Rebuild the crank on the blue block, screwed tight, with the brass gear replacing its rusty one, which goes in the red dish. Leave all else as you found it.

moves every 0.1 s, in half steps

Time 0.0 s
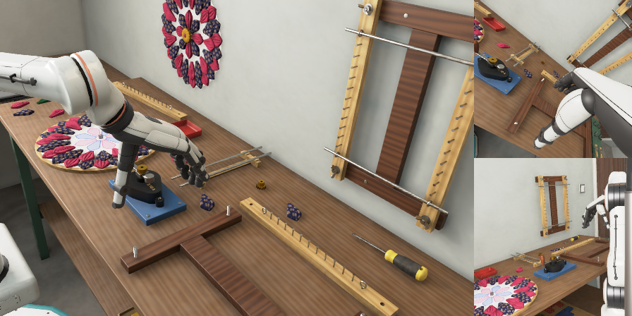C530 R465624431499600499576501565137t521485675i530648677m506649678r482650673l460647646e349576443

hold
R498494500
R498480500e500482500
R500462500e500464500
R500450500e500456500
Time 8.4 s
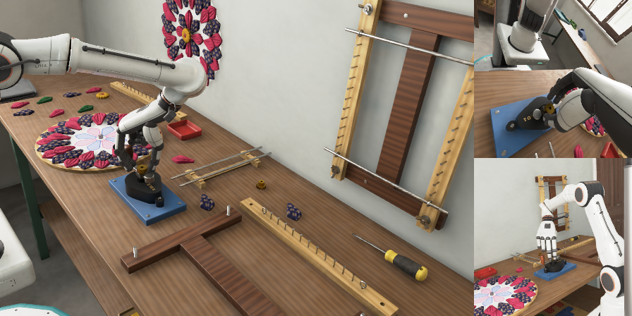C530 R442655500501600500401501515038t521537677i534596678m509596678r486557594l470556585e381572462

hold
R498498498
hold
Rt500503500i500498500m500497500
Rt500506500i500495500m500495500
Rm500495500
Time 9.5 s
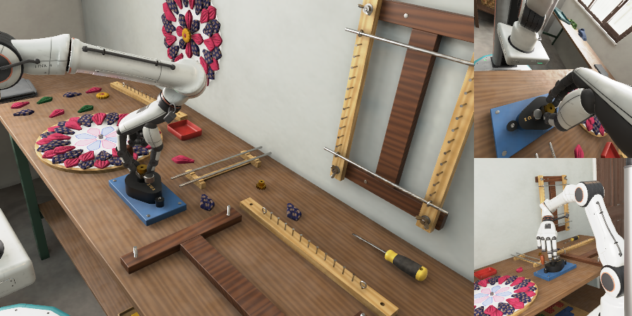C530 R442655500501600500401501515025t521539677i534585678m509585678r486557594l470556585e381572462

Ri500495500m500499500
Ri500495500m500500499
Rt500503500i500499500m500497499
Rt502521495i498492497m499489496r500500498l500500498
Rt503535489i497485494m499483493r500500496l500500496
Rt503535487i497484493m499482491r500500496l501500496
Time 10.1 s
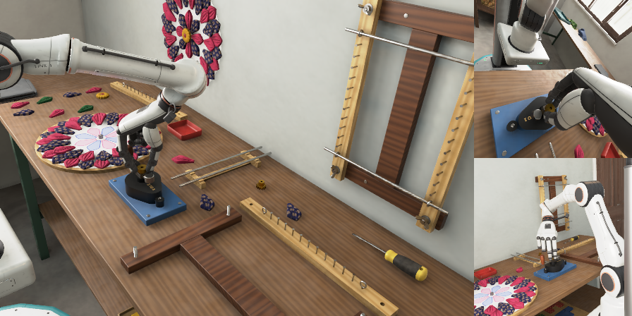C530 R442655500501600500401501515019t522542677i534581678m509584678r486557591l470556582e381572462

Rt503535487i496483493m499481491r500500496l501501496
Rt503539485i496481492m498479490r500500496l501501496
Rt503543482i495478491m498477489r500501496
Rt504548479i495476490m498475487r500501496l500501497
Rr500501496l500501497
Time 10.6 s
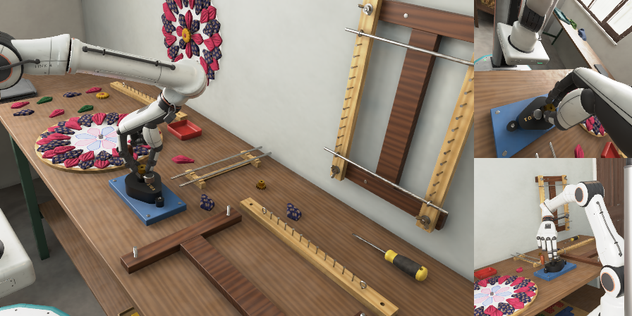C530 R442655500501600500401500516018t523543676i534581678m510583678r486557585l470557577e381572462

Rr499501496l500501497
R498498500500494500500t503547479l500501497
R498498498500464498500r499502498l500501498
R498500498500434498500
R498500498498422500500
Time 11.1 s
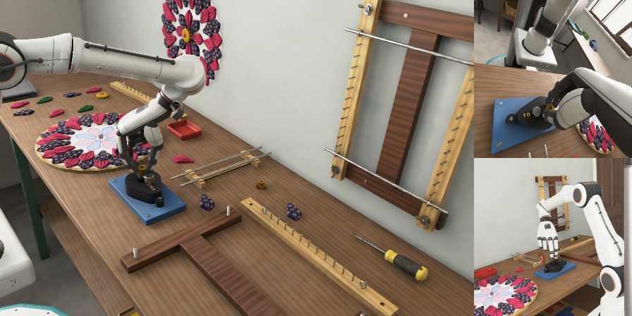C530 R442655500501600501400501490017t528544676i534581678m510582678r486559580l469559573e381572465

R498500498498424500500t497547479m497477488r500502499l500501499
R498502500498452500500t492544480
Rt488542482
R496502501498496502500t484535485m501477488
Rt492532485i495478490m501478488
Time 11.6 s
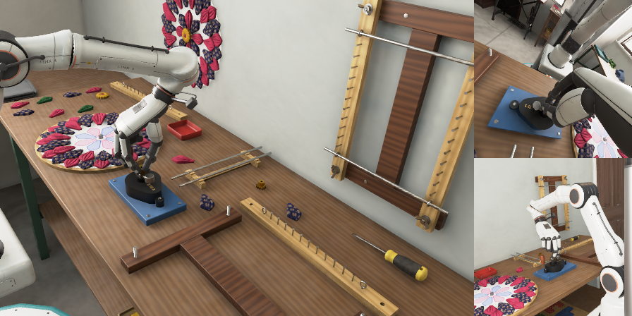C530 R442654500502600501410502456002t537557672i534579678m508581678r486561579l469560572e380573468

R498506500
Rt492534483i496483492
R497510506502496502500
R495508503502468502500
R496508499502436500500
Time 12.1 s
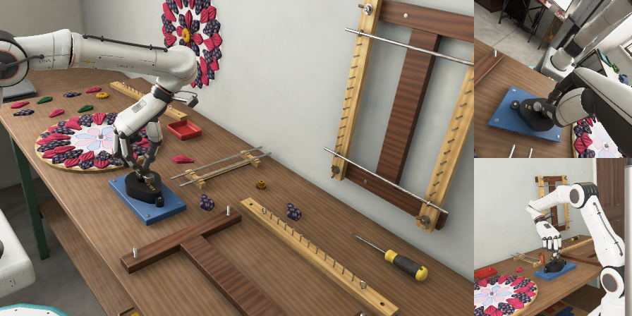C530 R442654499501600500416501446000t536557673i531573675m504577676r486561579l469560572e379572469

R496508499502422500500
R498506500500424500500t491532485m503484491
R495506503500454502500
R495506503500484500500m503486492
hold
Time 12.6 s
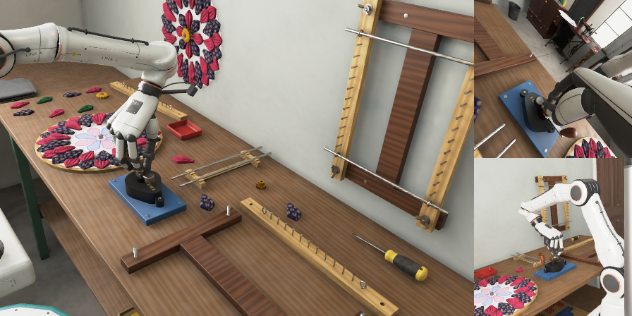C530 R442654498500600501452501412000t540561671i532574675m506574675r486561579l469560572e372569469

hold
hold
R501508506500500500500t491527487
R500510510t489517493i499493496m500494495r500499502l501498503
R500510510500502500500t487495502i501508501m501508500r500499506l501498504
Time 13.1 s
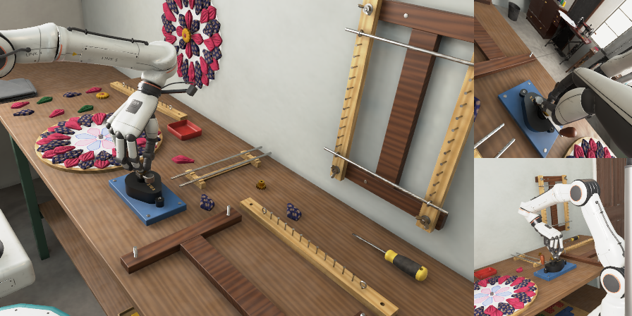C530 R442654499500600501452500412000t541561671i532574675m507575675r486561580l469560572e372570469

Rt487478506i502518503m502518503r500495510l501497510
R497510506502502500500t485473507i501519503m502519504r500497510l501498506
R493508505502510500500t482469507i500512502m501514503
R493508505502544500500t479469505i500503500m500504500r500500503l500500502
R493506505502580502500t477472504m500499500r500500502
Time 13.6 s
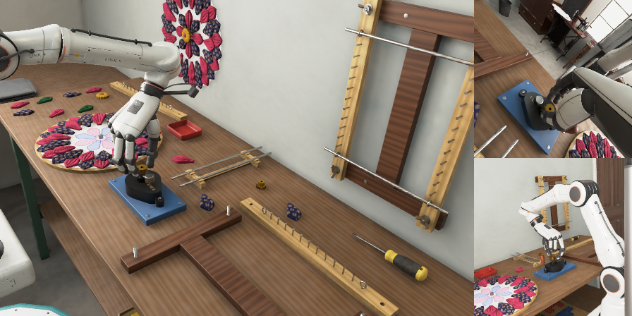C530 R442655500501600501439501421041t524534677i534595678m509597678r486557592l469556581e375571470

R499500496500600502500t491496500l500500503
R499498496502604502500t502509499m500499500
R500498498502598500500t506512499
R500498500502594500500l501499501
R498498500502572500500
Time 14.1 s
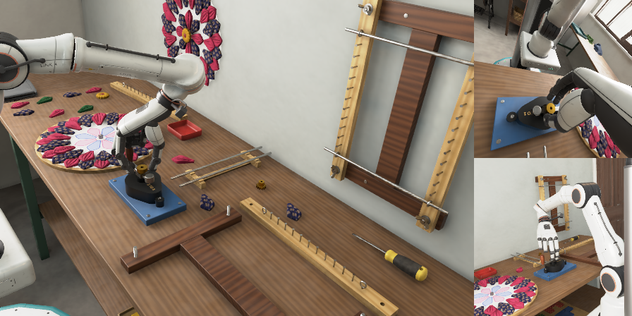C530 R442655500501600499400501500037t520537677i534594678m509595678r486557594l469556584e382573464

R498496500504534501500
R498496500504510501500t501501500
hold
hold
Rt500505500i500495500m500494500
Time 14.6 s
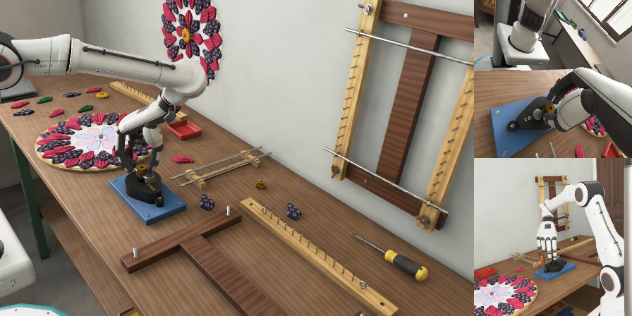C530 R442655500501600500401501515035t521538677i534594678m509595678r486557594l470555585e381572462

hold
Rt500505500i500495500m500494500
Rt500499500i500495500m500494500
Ri500495500m500494500
Ri500495500m500494500
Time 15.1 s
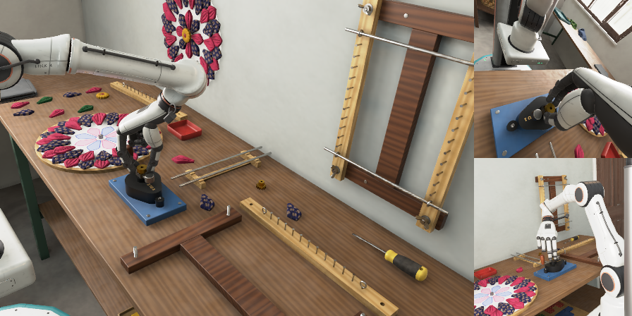C530 R442655500501600500401501515025t521540677i534586678m509585679r486557594l470555585e381572462

Ri500495500m500500499
Ri500495500
Ri500494500
Rt501510498i499496498m499494498l500500499
Rt502526492i497490495m499487495r500501497l500501497
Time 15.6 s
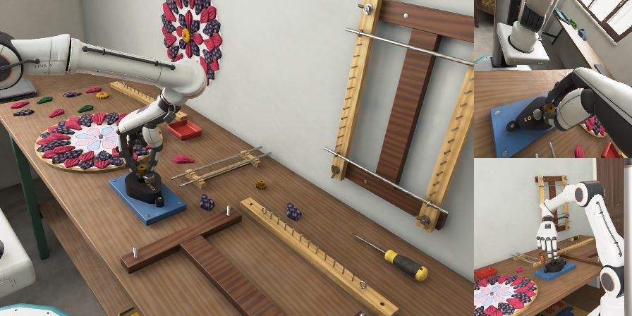C530 R442655500501600500401501515021t522541677i534581678m509584678r486557594l470555584e381572462

Rt504541485i495482492m499481492r500500496l501501496
Rt504544482i495479491m499479490r500500496l501501496
Rt503536487i497482493m499482492r500500496l501501496
Rt503535487r500500496l501501497
Ri497483493r500501496l500501497
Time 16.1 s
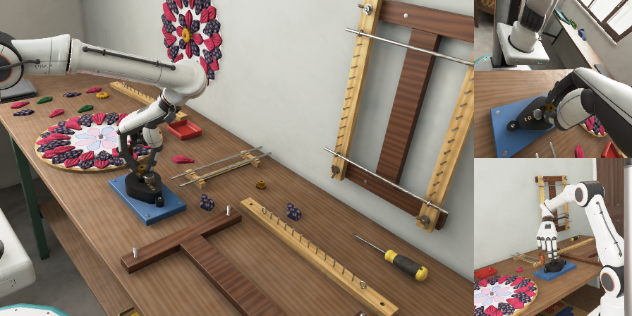C530 R442655500500600500401500515018t522543676i534580678m509584678r486557587l470557578e381572462

Rt503538486i496482493m498481491r500501496l500501497
Rt503542483i495480492m498479490r500501496l500501497
Rt504546480i495478490m498477488r499501496l500501497
Rl500501497
R498498500500482500500r499502498
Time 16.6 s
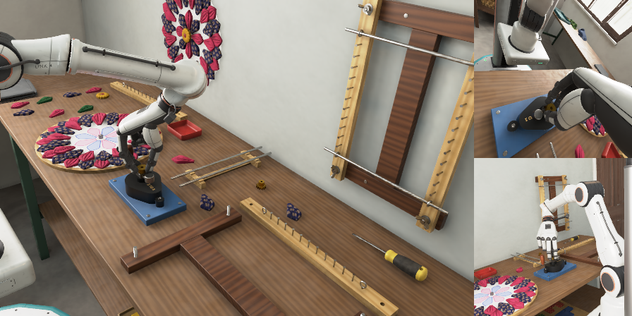C530 R442655499501600500401501514016t522544676i535579677m506583677r486558581l469559573e381572462

R498498500500448498500
R496498501500426498500t503544481i495482492m502476488r500502499
R494498499498420500500
R494498499498438500500
R496498499498470500500t492542481r500501499
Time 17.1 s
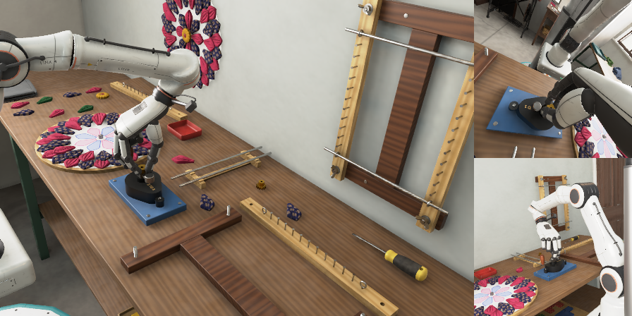C530 R442655499501600502410502457010t535548675i534577676m507580677r486560580l469559572e380573467

Rt488540482m500480489
Rt486540482
hold
Rt484540481
hold
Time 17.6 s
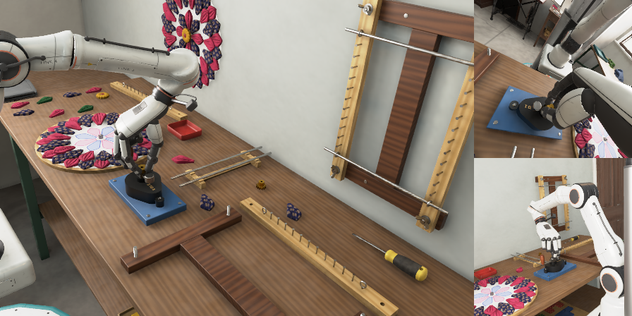C530 R442655499501600501410501457010t534548675i534577676m507581677r486561579l469559572e380573468

R498500500500478500500t483540482i495483493
R498500502500446500500
R497502504500424500500t482540481m500479488
R495502505500418500500
R491502507498436500500
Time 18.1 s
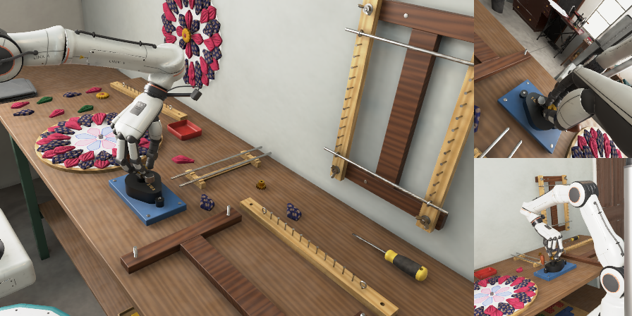C530 R444655499501600501440502420012t525546675i533575676m507584677r486561579l469559572e375571470

R487502506498468500500t502544481i496484493m500477489
hold
hold
Rt499542481i497482491
hold
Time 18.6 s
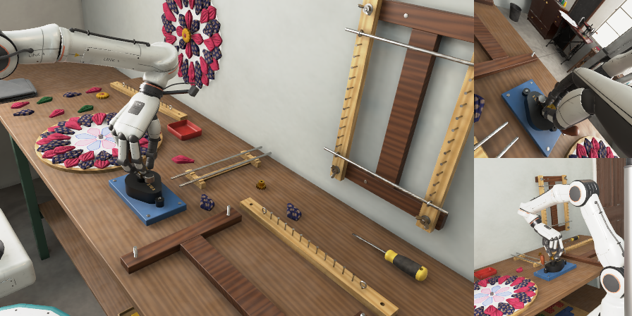C530 R443655499501600500452501412011t530547675i534576676m508583677r486561579l469559572e373570470

hold
R489500504t497522492i497491496m500489495
R489498504t499500500i499500500m499500500
Rt499499500i499501500m500501500
R491496503502504502500t498498500i499501500m500502500
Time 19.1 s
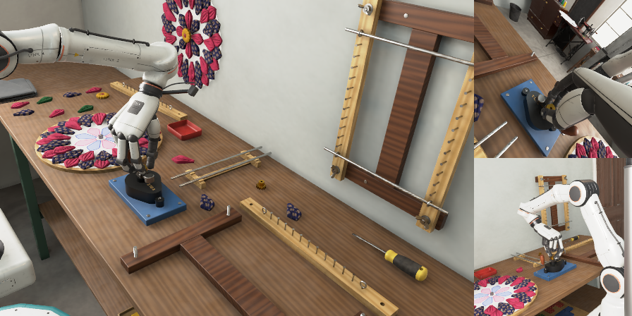C530 R443655500501600500452501412016t532545676i534580677m508585677r486561579l469559572e373570470

R492496501502534502500t498499500i499500500m500502500
R492494501500566502500t498499500i499500499m500503500
R494496499500578502500t494493500i500511499m500508500r500500504l500498504
R494496497502574500500t491487500i499519499m501513500r500498505
R485500490502548500500t489484500i499520500m501513500r500497510l501497505
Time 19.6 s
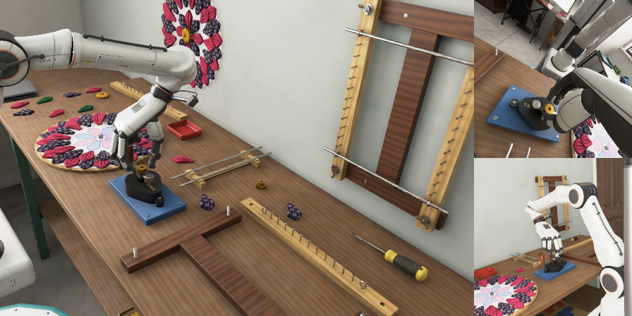C530 R442654500501600500412501453042t524533676i534597677m508597677r486559584l469557576e379573469

R474500486t495493500i500510501l501498507
R468500495t499500500r499500505
R469498507500500500500r500500503l501500505
R469500507t500508500r500500503
R466500499t499512499
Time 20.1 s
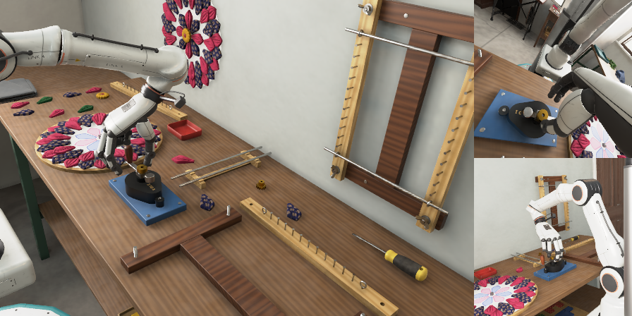C530 R434654500502600501410502456062t520520677i534602678m509602677r486558593l470555584e375570466

R470500485t500516499r500499501l500500501
R475502476t504518499
R489502468t507515499
R501502466t508508499
R515500470t507502500
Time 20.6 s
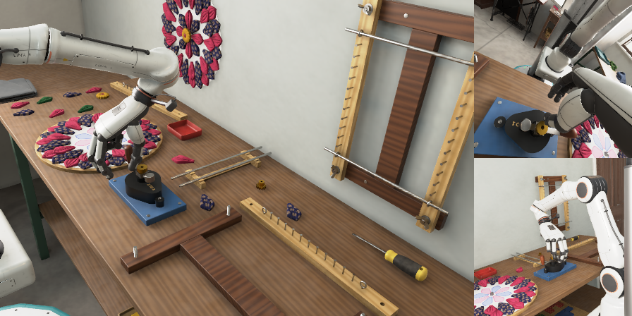C530 R431654494501600501411502455042t522539675i534602678m509602677r486557593l470555585e370567462

R522498477t502496501
R523490479t499492501
R525482484t498493501
R530486501t499495500
R534498519t499498500
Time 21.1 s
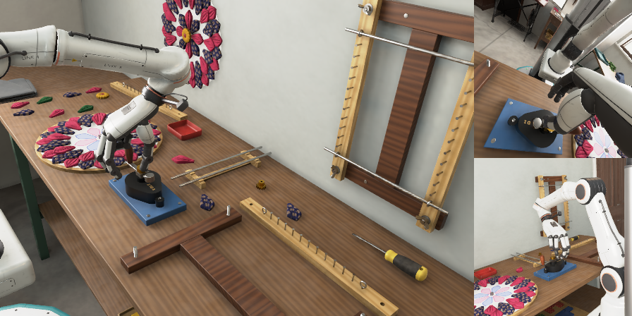C530 R438651491501600501410501456050t522531676i534602678m509602677r486557593l470555585e374569463

R518510527
R498514528
R484510528
R476504527
R468502522t495502500
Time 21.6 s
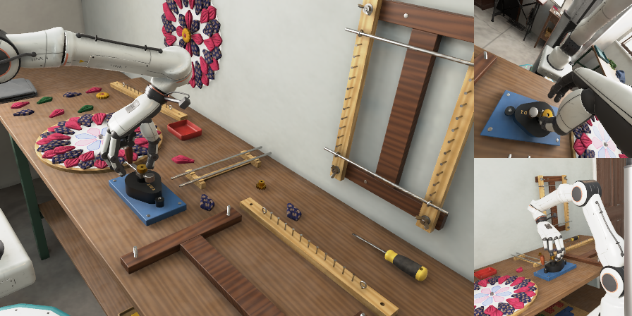C530 R437653498502600500410502456058t526523677i534602678m509602677r486557593l470555585e376570466

R462502512t493506499
R462502496t494512499
R466502481t497516499
R480502469t503516499
R493500465t507512499
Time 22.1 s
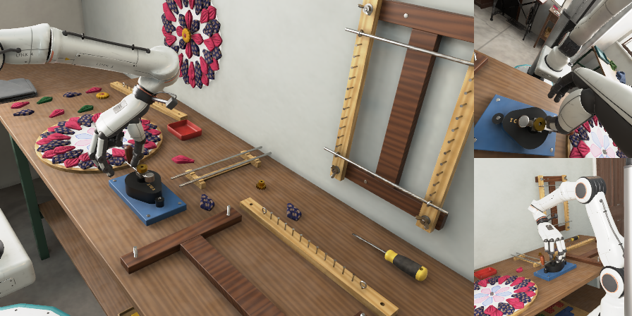C530 R430654496502600501411502455046t514536676i534602678m509602677r486557593l470555585e370567464

R511500467t508506499
R523498471t508501500
R524492477t502495501
R523484481t500492501
R531488499
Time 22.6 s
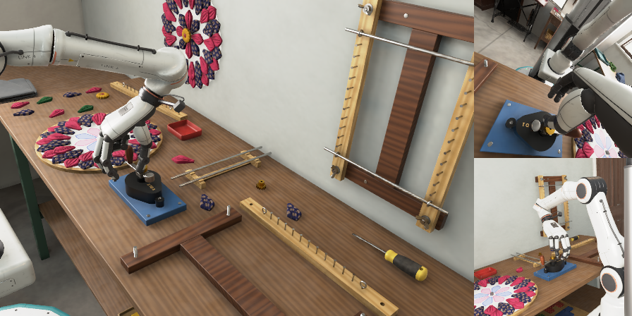C530 R436652490501600501410501456048t522533676i534602678m509602677r486557593l470555585e372568462

R534498519
R518508529
R498512528
R484508528
R476504527
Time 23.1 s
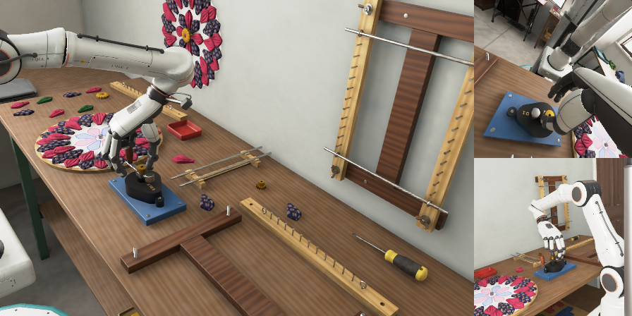C530 R439653497501600500410501456053t526528677i534602678m509602677r486557593l470555585e377571466

R468502522t495501500
R462502512t493505500
R462504494t494511499
R466504483t498514499
R480502483t503515499
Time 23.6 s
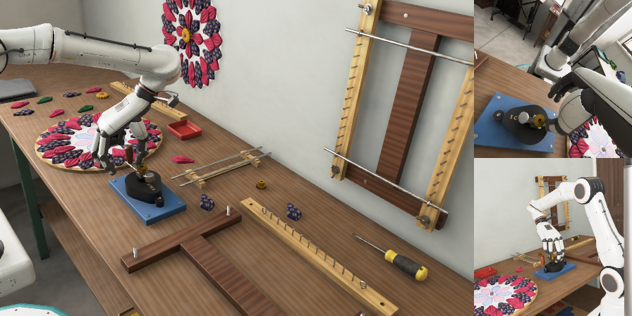C530 R431653499502600501411502455055t514526676i534602678m509602677r486557593l470555585e371568464

Rt506512499
Rt507506500
Rt506501500
R499500494t506499500
R499500482t507498501
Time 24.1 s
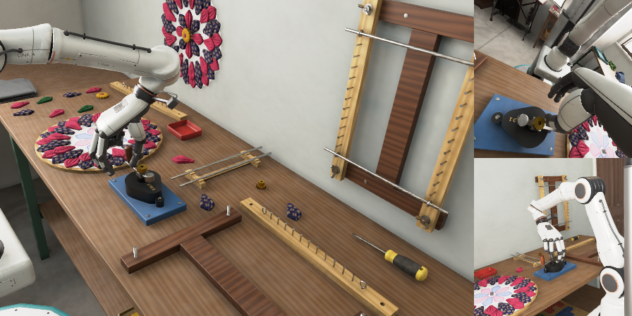C530 R430654498501600501411501455044t518537675i534602678m509602677r486557593l470555585e371568464

R501500470t507496501
R511500467t508495501
R523498471t507493501
R526492478t503493501
R527486484t500493501
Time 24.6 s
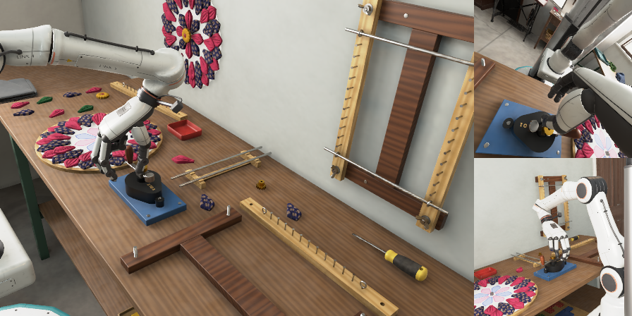C530 R434653491501600501410501456049t526532677i534602678m509602677r486557593l470555585e372568462

R530490501t496498500
R532498519t496500500
R518508527t497501500
R498512526t498501500
R484508526
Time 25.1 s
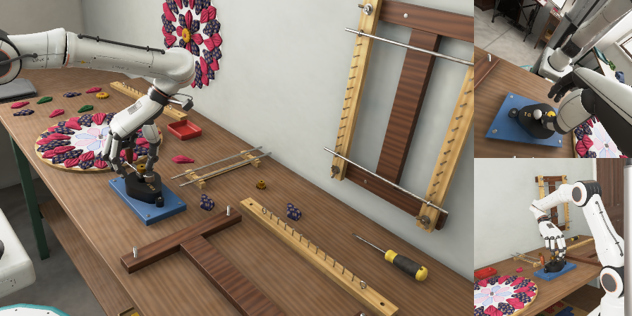C530 R439653496501600500410501456051t524530677i534602678m509602677r486557593l470555585e377571466

R476502527
R468502522
R463502515t494506499
R468500511t494512498
R476498513t497515498
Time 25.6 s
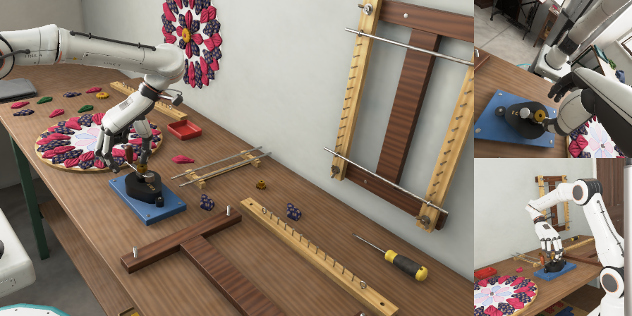C530 R433653501502600500410502456053t518528676i534602678m509602677r486557593l470555585e373569466

R487498506t501513499
R496498501t502503500
Rt502497501
Rt502495501
R498498498t501501500i500498500m500498500
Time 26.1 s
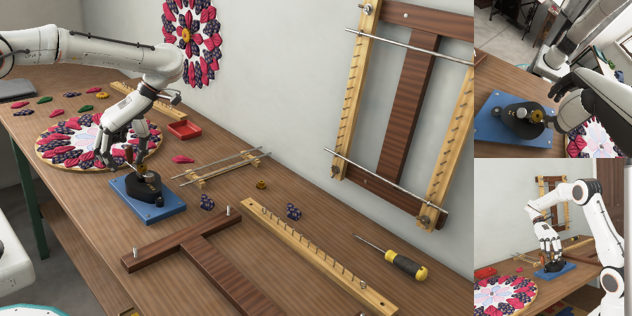C530 R432653502501600500410501456049t521532677i534602678m509602677r486557593l470555585e373569466

R502490500t501505500i500496500m500496500
R508482499i500496500
R532486487t500503500i500496500m500496500
R554496478500506500500t500499500i500501500m500501500
R547510485500534500500t501509498i499496499m500496499r500501498l500500498
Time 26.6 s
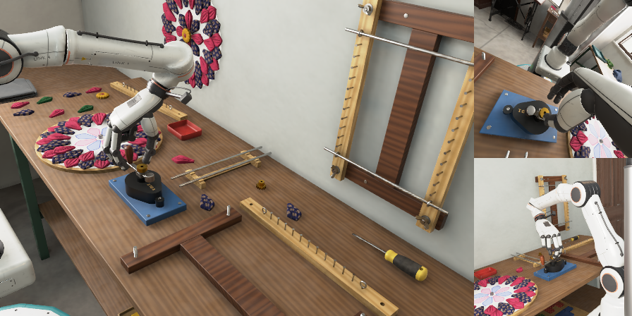C530 R440651499501600500408501460040t522537676i534598678m509598677r486557593l470555585e378571467

R526520500500564500500t500501500i500498500m500499500r500500501l501500500
R510518503500578500500t500506499i500497500m500497500r499500500l501500500
R502512502502576500500t500510498i500496499m500496499r500500497l500501497
R498506500502548498500t500509498r500500496l500500496
Rt500495501i500501501m500501501r500500502l500500502
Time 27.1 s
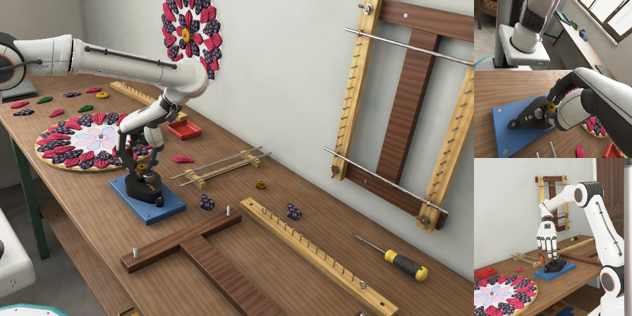C530 R443655500500600499401501515027t521544675i533592677m509592676r486557590l470556581e382572462

R494498501502502498500t501492502r500500503l500500503
Rt500492502r500500503
Rt500497500
Rt500501500
Rt500506500i500497500m500498500
Rt500506500i500495500m500495500
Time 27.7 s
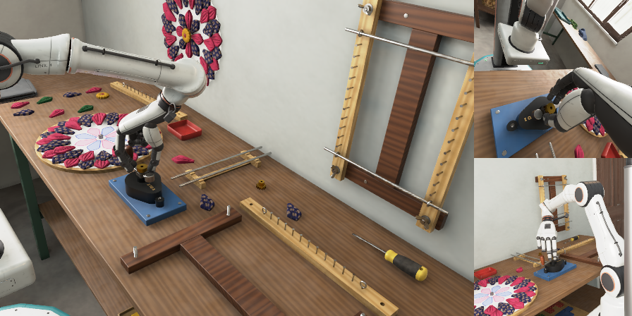C530 R442655500501600500401501515035t521538677i534594678m509594678r486557594l469556584e381572462

Rt500506500i500495500
Rt500501500i500495500m500495500
Ri500495500m500495500
Rt500500499i500494500m500495500
Ri500494500m500495500
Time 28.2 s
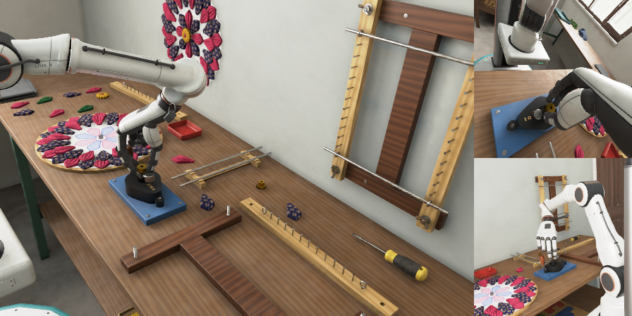C530 R442655500501600500401501515024t521541677i534585678m509586678r486557594l469556584e381572462

Ri500494500m501500500
Ri500497500
Rt500508498i499497498m500496498r500500499l501500499
Rt501514497i499495497m499492497r500500496l501501496
Rt501512498i499495498
Rt501513497i499494498r500500496l501501496
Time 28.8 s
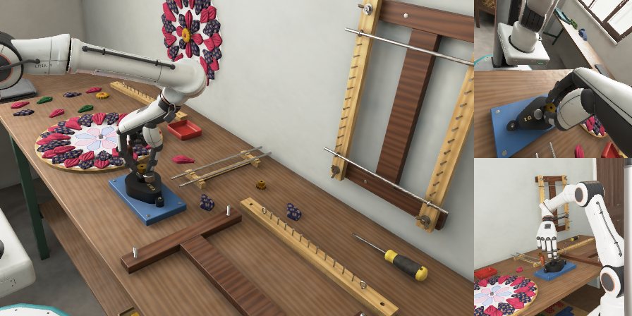C530 R442655500501600500401501515020t521542676i534582678m509585678r486557590l470557581e381572462

Rr500500496l501501497
R498498498500494500500r500501496l501501497
R498498498500462500500r500501496l500501497
R498498498500428500500
R498498498500410500500t501513496m500492497r500501496l500501497
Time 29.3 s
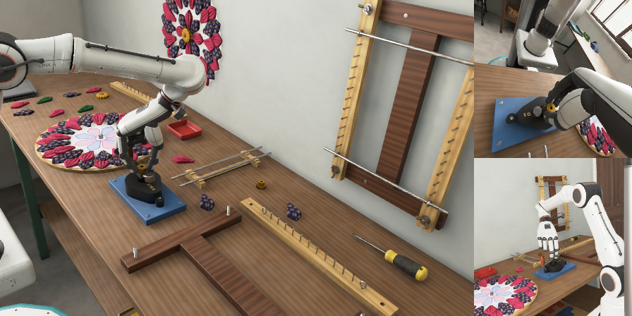C530 R442655500501600501401501487020t522542676i534581678m508585678r486558584l470558576e382573465

R498498498498402498500t501515496i498494498r500501496l500501497
R498496500498398498500t501518495i498492497m500491496l500501497
R498496502498394500500r499502498
R498496502496416499500t499519495
R496496501498458500500t498518495r499502499
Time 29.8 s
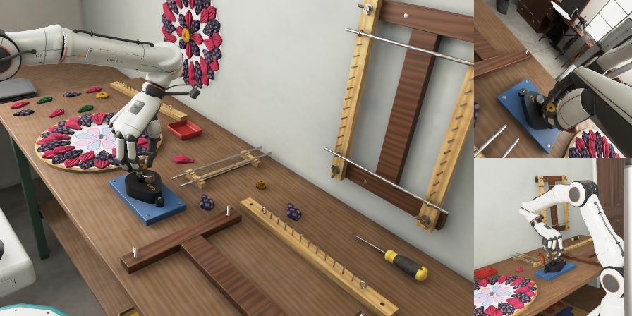C530 R443654500500600501448501415019t524542676i534582678m509584678r486560580l469560573e374570470

hold
hold
R496500499t498514496i499494498m500494497
R496502499500502500500t499505499i500498499m500498499
R496502499500504500500t500499500i500501500m500501500
R496502499500510500500t500499500i500501500m500501500
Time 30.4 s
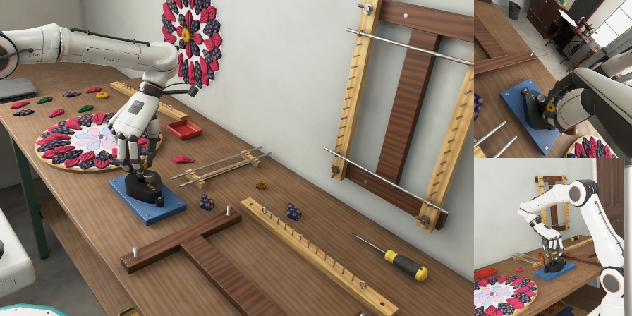C530 R443655500500600501451501413021t524542677i534583678m509585678r486560580l469560572e373570470

R496500499500546500500t500498500i499502500m500502500
R496498497500584500500t500498500i500502500m500502500
R498498498500600500500t499495500i500507500m500507500r500499502l500499502
R498498498500602502500t498495500i500511500m500508500r501496504l500500504
R500498498502598502500i500508500r500498508l500498505
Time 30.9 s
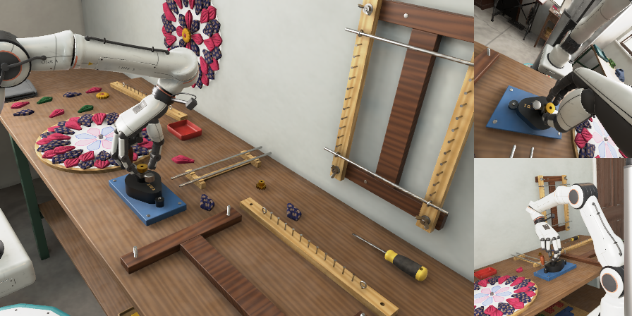C530 R442655500501600499406501466035t523536677i534591678m509592678r486558582l469559574e381573468

R500498498502594500500t499501500r500499506l501497508
R498496500502572500500t499503500r500500504
R498496500504534499500r500500503l501498504
R498496498504508499500t499502500r500500503l501500502
R498498498r500500503l501500502
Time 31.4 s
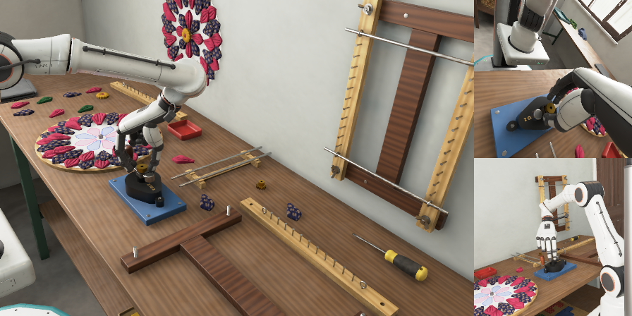C530 R442655500501600500401501516036t521538677i534595678m509595678r486557590l470555583e381572462

Rr500500503
Rt500505500i500496500m500495500r500500503
hold
Rt500505500i500496500m500495500
Rt500499500i500495500m500495500
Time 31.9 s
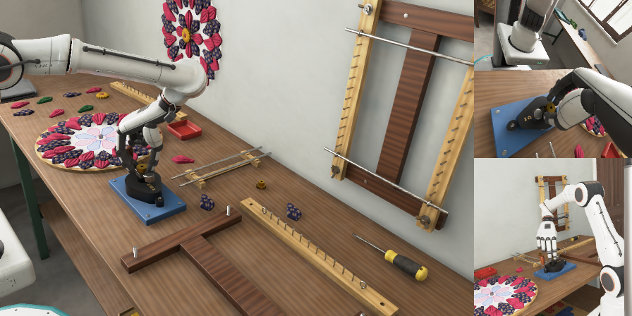C530 R442655500501600500401501515028t521541677i534591678m509590678r486557594l470556584e381572462

Rm500495500
Ri500495500m500495500
Ri500495500m500495500
Ri500495500m499500500
Ri499498500m500501500
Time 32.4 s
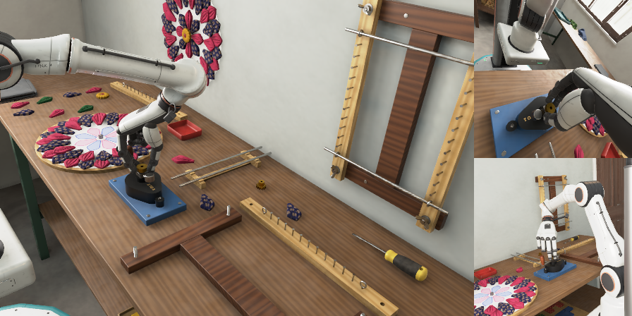C530 R442655500501600500401501515024t521539677i534584678m509584678r486557594l470556584e381572462

Rt501509498i499498499m500496498r500500499l500500499
Rt501515496i499495498m500493497r500500496l500500496
Rt501513497i499495498r500500496l501500496
Rt501514497i499494498m500493498r500500496l501501496
Rr500500496l501501496
R498496498500480500500r500500496
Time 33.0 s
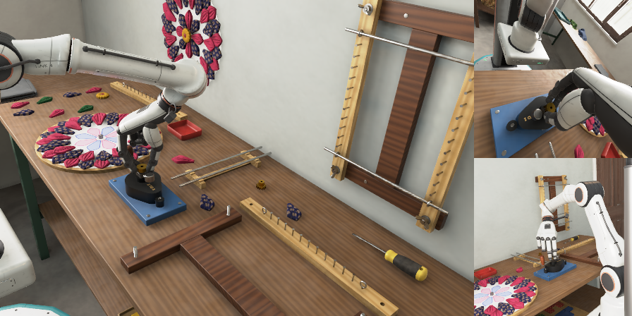C530 R442655500501600500401501515021t521542677i534583678m509583678r486557588l470557579e381572462

R499496496500444498500m499493497r500501496l500501497
R499498496500418498500r500501496l500501497
R498496498498406500500t501516496i498493498m499492497r499501496l500501497
R498496498496400499500t501519495i498492497m500491496r499501496l500501497
R498496500498394498500
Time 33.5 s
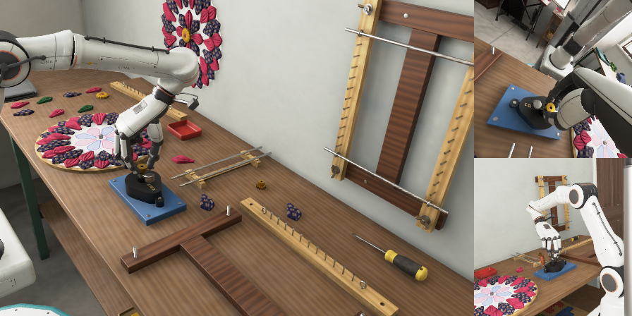C530 R442655500500600502417501444020t523542677i534583678m508582678r486558582l470558574e379573469

R498496500498400498500m500492496r500502498l500501499
R498496500498438500500t498519494
hold
R498496500498498500500t497518495r499502499
hold
